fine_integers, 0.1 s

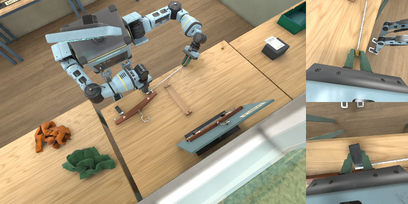R 391 123 17, 1 -7 -100, -22 97 -7, 26. L 345 477 17, 14 -62 -77, -97 -23 0, 17. Base. Camera 1022 20 1074, -43 9 -90, 44 89 -12
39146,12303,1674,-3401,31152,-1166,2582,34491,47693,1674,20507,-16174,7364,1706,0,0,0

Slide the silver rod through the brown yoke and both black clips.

38922,12981,1871,-3544,31102,-1008,91,34514,47514,1638,20536,-16239,7271,1033,-5,4,0
